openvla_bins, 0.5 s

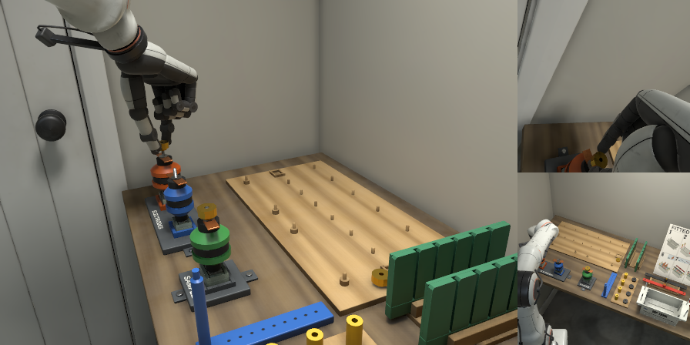R -187 -63 793, 6 91 42, 31 -42 86, 9, tips 20 45 176, 22 89 178, 9 62 95, -14 59 84, -30 57 76. Camera 1228, -5 -92 -38

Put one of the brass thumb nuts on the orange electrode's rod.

128 133 130 128 128 128 0 128 128 128 128 128 128 128 128 128 128 128 128 128 128 128
